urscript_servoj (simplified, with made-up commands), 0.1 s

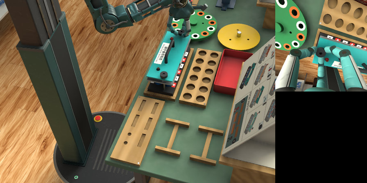R joints -27 5 104 27 -79 138, 393 212 121, 0 0 -100, -33 -94 0, 22, tips 0 -21 152, 17 10 152, -16 9 152. Torso joints 803. Base. Camera 562 -1014 1114, -21 64 -74, 97 22 -8
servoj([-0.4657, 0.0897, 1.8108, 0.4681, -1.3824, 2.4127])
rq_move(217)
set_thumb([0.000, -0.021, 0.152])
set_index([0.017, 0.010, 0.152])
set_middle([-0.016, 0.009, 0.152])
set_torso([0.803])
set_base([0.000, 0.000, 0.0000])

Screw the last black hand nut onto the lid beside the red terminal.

servoj([-0.5358, 0.0503, 1.8551, 0.2094, -1.2425, 2.8326])
rq_move(242)
set_thumb([0.000, -0.011, 0.148])
set_index([0.007, 0.002, 0.146])
set_middle([-0.006, 0.000, 0.146])
